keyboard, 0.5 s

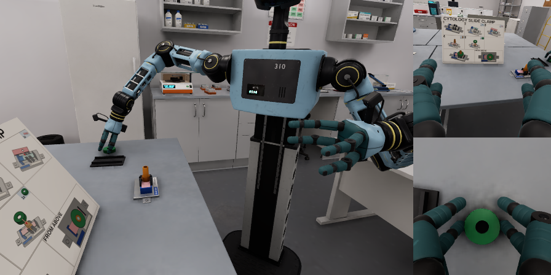R -436 381 954, -40 91 -14, -33 0 94, 39, tips 19 -28 131, 19 27 131, -19 32 131, -19 -32 131. L 203 152 421, -99 12 -8, -9 -7 99, 112, tips 19 66 131, 19 -66 131, -19 -66 131, -19 66 131. Base. Camera 1256, 1 32 95, 100 -3 0

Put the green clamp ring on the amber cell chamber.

R> r36 w1 z3 middle 0 -3 0 ring 0 2 0
